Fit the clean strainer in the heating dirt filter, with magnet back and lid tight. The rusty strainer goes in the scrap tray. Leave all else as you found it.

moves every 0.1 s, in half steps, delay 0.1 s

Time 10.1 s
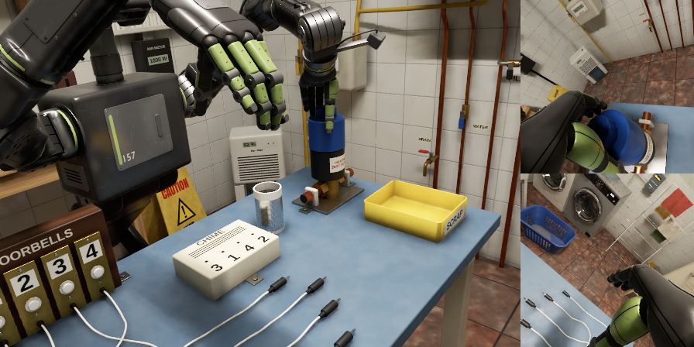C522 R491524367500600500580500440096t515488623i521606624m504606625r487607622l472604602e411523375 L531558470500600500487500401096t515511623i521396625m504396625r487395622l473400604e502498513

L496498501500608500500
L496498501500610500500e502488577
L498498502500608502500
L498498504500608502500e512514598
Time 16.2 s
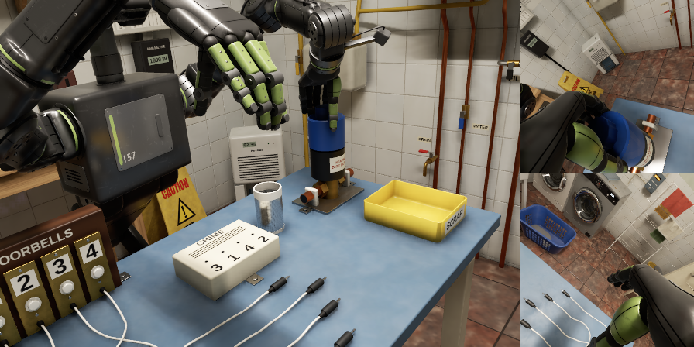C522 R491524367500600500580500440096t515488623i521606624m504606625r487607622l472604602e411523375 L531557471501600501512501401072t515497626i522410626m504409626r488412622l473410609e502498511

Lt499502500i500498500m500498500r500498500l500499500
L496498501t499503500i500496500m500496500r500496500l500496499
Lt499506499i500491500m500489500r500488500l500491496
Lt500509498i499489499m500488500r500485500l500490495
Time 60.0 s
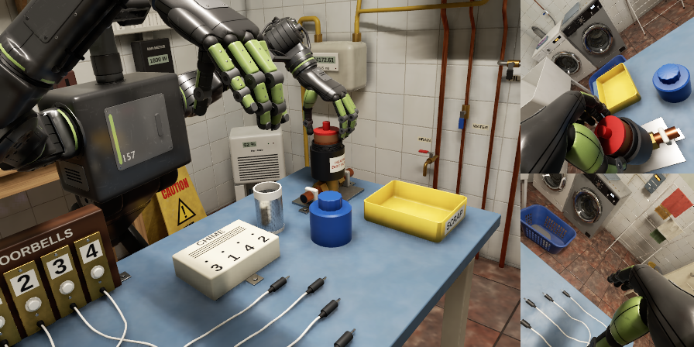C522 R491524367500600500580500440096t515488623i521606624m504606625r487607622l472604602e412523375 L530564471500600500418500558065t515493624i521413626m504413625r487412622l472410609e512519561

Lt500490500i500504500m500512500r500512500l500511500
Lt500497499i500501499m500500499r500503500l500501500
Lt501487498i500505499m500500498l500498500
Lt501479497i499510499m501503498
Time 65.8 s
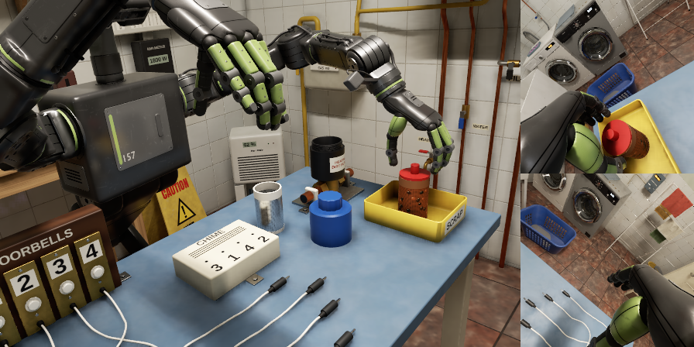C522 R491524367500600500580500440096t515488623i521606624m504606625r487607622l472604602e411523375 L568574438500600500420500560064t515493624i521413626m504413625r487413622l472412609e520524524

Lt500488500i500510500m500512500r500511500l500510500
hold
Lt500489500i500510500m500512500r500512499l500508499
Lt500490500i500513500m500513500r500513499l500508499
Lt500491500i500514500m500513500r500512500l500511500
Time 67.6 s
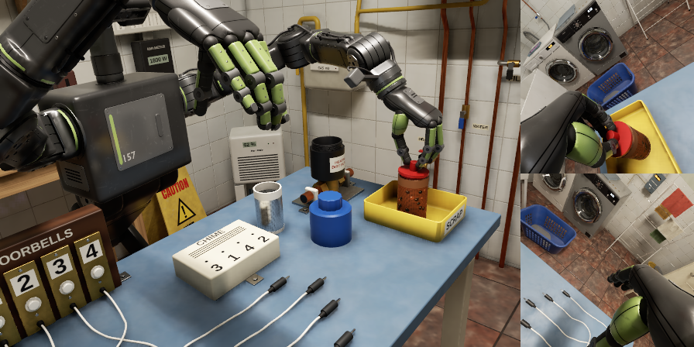C522 R491524367500600500580500440096t515488623i521606624m504606625r487607622l472604602e411523375 L568571438500600500420500560008t515466623i521442626m504444625r487448622l472446609e519523524

L496424501t502486495i499511496m501503498
L498424502t502485495m501504498e486472486
L486432500i499512496e485470490
L464440501t502484495i499514495m500506498r500502500l500502500e486470502
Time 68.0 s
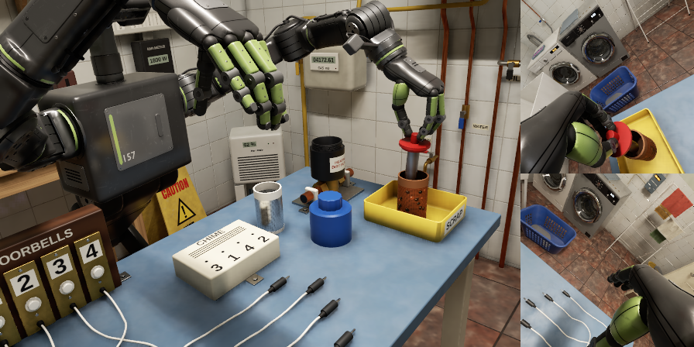C522 R491524367500600500580500440096t515488623i521606624m504606625r487607622l472604602e411523375 L568558438500600500420500560007t515466623i521442626m504444624r487448622l472446609e517518522

L435452502i499513495e486470518
L415464505t502485496i499512496m500505498e487470525
L402472506t502487496e485470524
L397480503t501488496i500510496m500503498e485472520
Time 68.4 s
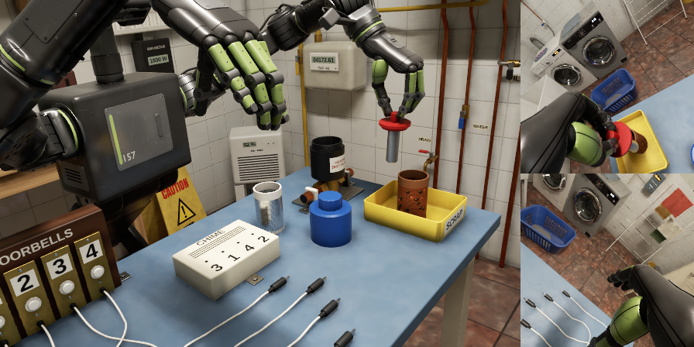C522 R491524367500600500580500440096t515488623i521606624m504606625r487607622l472604602e411523375 L556546438500600500420500560007t515466624i521442626m504445625r487450622l472448609e514511525

L395486503t501490497i500509497e484474516
L397490503t501492498m501502499e483474510
L397496505t501493498i499508498e483474506
L395498503e482474500
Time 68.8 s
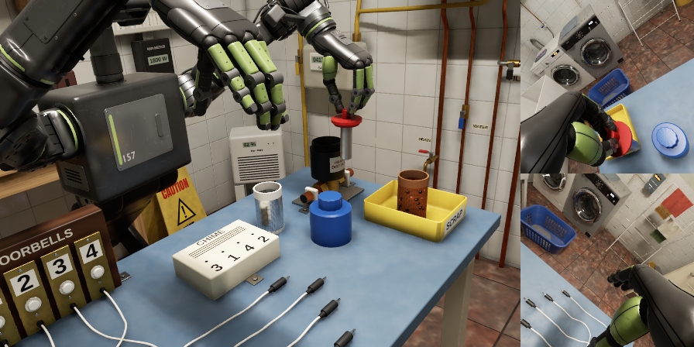C522 R491524367500600500580500440096t515488623i521606624m504606625r487607622l472604602e411523375 L536544439500600500420501560007t515466624i522442626m504445624r487450622l472448609e510505530

L395502503t501493498i499507498m500502499e481474494
L397506503
L403512504t501494498
L409522505502500500500i500506497
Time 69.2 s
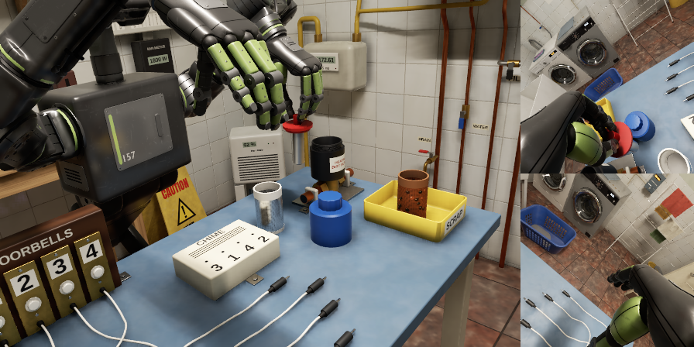C522 R491524367500600500580500440096t515488623i521606624m504606625r487607622l472604602e411523375 L511545439500600499420500560008t515467624i521442626m504445625r487450622l472448609e506499529

L431530503
L462532501t501492498i499506498
L486524502t501489497i499508498m500502499
Lt502486496i499509497m500503499
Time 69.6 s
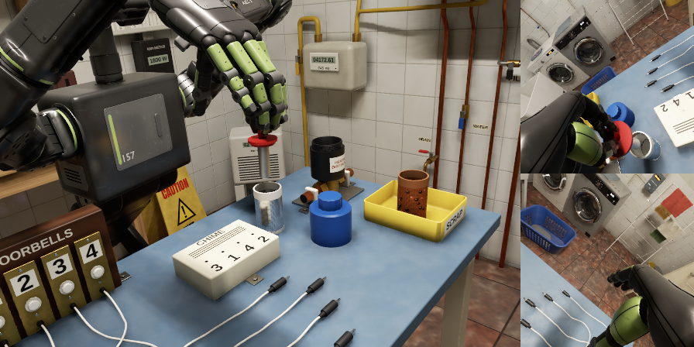C522 R491524367500600500580500440096t515488623i521606624m504606625r487607622l472604602e412523375 L496550439500600500420500560008t515467624i522443625m504445624r487450622l472448609e504497525

Lt502487496
L500496502t501488497i499510497m500504499r500501500l500501500
Lt501490497
Li499509497
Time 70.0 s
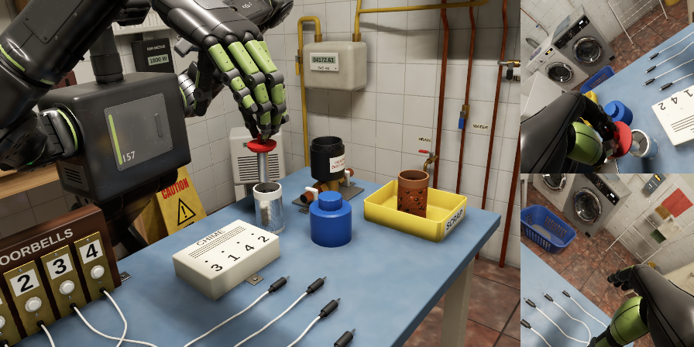C522 R491524367500600500580500440096t515488623i521606624m504606625r487607622l472604602e412523375 L496553440500600500420500560007t515466624i522442626m504445625r487450622l472448609e504497525

Lt501492498i499508497m501503498
L500498502t501495499i499506498m501502499
Lt501496499m500501499
hold
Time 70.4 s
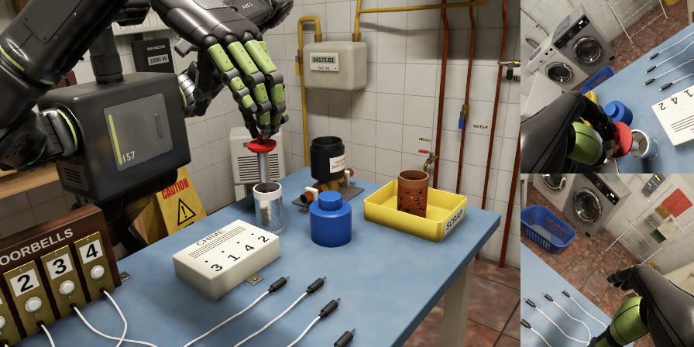C522 R491524367500600500580500440096t515488623i521606624m504606625r487607622l472604602e412523375 L496553439500600500420500560008t515467624i521443626m504446625r487451622l472449609e505497525

Lt500496499i500505499m500501500
hold
L500498502
L502508498t500496499i499504498e500500498
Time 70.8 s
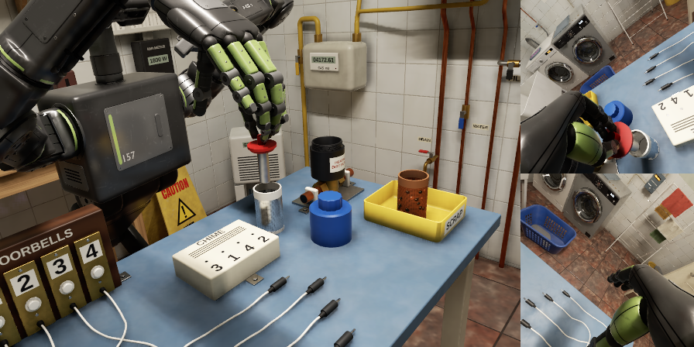C522 R491524367500600500580500440096t515488623i521606624m504606625r487607622l472604602e412523375 L496553439500600500420500560009t515468625i522443627m504446625r487451622l472449609e505497525

L504522497t500497499m500500499e503504494
L504540499e509512489
L500554500e514518488
L500560502t501492498i500505499m500501500e514518486
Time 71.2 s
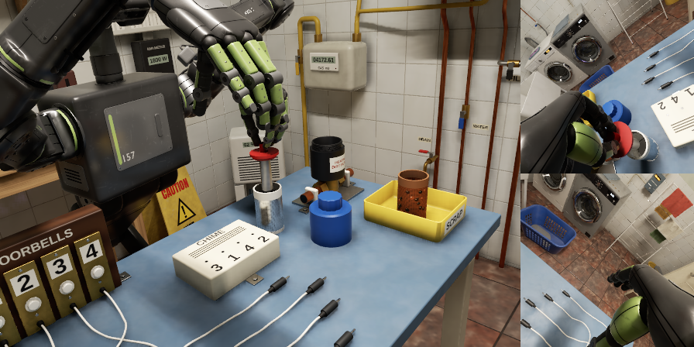C522 R491524367500600500580500440096t515488623i521606624m504606625r487607622l472604602e412523375 L497558439500600500420500560009t515469625i521443626m504446624r487451622l472449609e505498524

L500558502t501488497i500506498e514520486
L500544502t501488497e510516487
L498532502t501491498m500502499
L498522502t501493498
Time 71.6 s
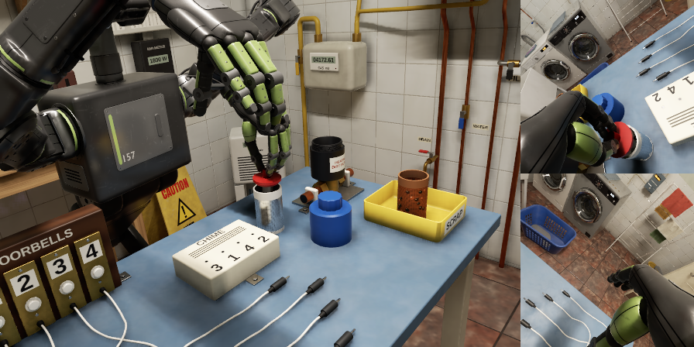C522 R491524367500600500580500440096t515488623i521606624m504606625r487607622l472604602e411523375 L497571439500600501420499560008t515467624i522443626m504445625r487451622l472449609e508502521

L498516502t501494498i499506498
L500508502t501495498i499505498
Lt501495499
L499502504500500500500t501491498i499505499
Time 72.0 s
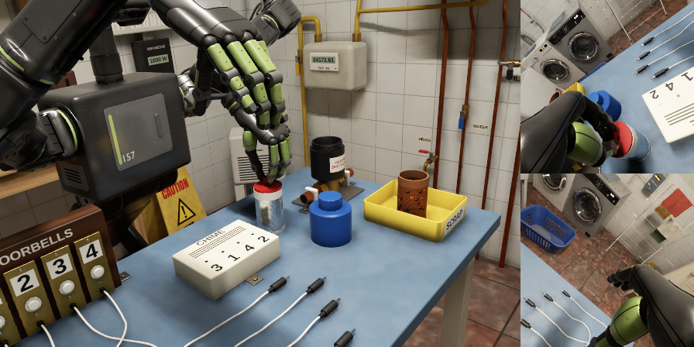C522 R491524367500600500580500440096t515488623i521606624m504606625r487607622l472604602e411523375 L497574438500600500420500560008t515468624i522443626m504446625r487451622l472449609e509504519

Lt501488497i499507498m500502499
Lt501491498i499505499
Lt500498499i500502499m500501500
Lt500502500i500499499m500499500r500499500l500499500
Lt500504500i500497499m500497500r500496500l500496500
Lt500505500i500495500m500494500r500494500l500495500
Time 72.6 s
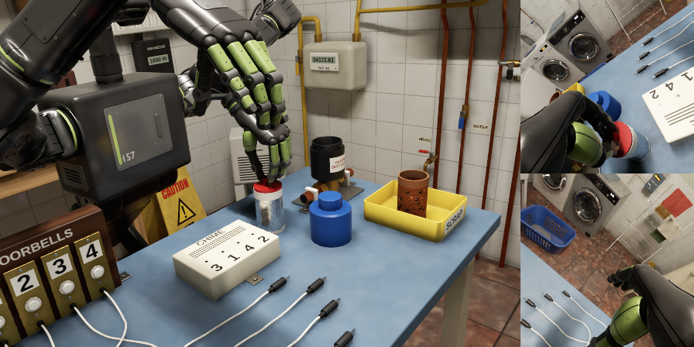C522 R491524367500600500580500440096t515488623i521606624m504606625r487607622l472604602e412523375 L497575438500600500420500560010t515469624i521442626m504445625r487450622l472448609e509504519

Lt500515500i500485500m500484500r499476501l500477500
Lt500525500i500472500m500473501r499465500l501473501
Lt500522500i500475500r501470500l501474500
Li500484499m500484500l501481498
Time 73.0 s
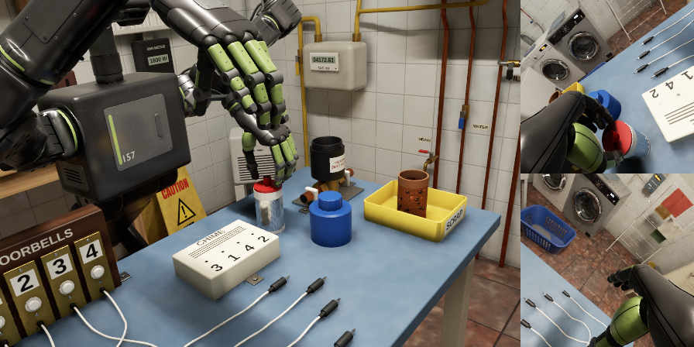C522 R491524367500600500580500440096t515488623i521606624m504606625r487607622l472604602e412523375 L497575439500600500420500560052t515489625i521420626m503423625r486421623l472423611e509504519

Lm500491500r501493499
Lt500501500l500495498
Ll500498499
L498500502
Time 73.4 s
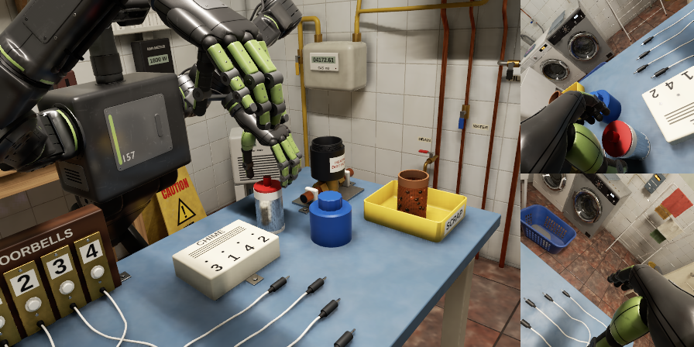C522 R491524367500600500580500440096t515488623i521606624m504606625r487607622l472604602e412523375 L497575439500600500420500560072t515497624i521410625m503411626r488409621l473410609e509504519

L496510501
L496520503
L496524503
L496524503
